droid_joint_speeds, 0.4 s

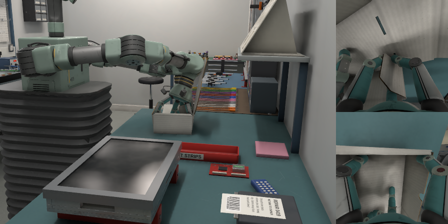R joints 100 -1 -117 57 -105 123 29, 516 -59 38, -31 -30 -90, -91 36 20, 116, tips 0 -66 147, 57 34 146, -57 33 147. L joints 76 26 -72 92 -144 117 127, 546 96 16, 9 -9 -99, -23 97 -11, 0, tips 0 6 144, 4 -8 145, -7 -6 146. Torso joints 266. Base. Camera 755 -1368 404, -18 95 -24, 98 19 1

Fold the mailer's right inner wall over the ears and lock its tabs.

[0.05, 0.09, 0.11, 0.00, 0.06, -0.01, 0.08, 0.18, 0.000, 0.000, 0.000, 0.001, -0.003, 0.001, 0.000, 0.000, 0.000, 0.00, 0.00, 0.00, 0.00, 0.00, 0.00, 0.00, 1.00, 0.000, 0.000, 0.000, 0.000, 0.000, 0.000, 0.000, 0.000, 0.000, 0.000, 0.000, 0.000, 0.000]
